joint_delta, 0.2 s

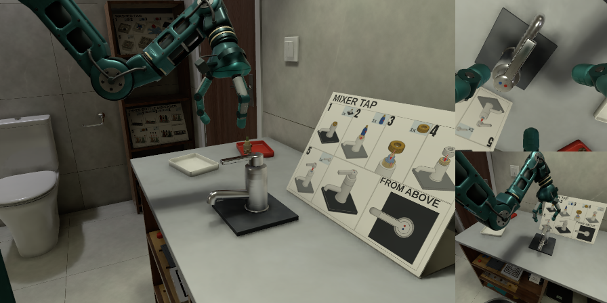R joints 34 24 104 -41 -110 -127, 392 -287 1067, 0 0 -100, 29 96 0, 89, tips 0 -53 152, 46 26 152, -46 26 152. Torso joints 824. Camera -126 -830 1229, 65 70 -31, 72 -69 -4

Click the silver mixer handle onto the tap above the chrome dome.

R499495516503500485501t500500500i500500500m500500500
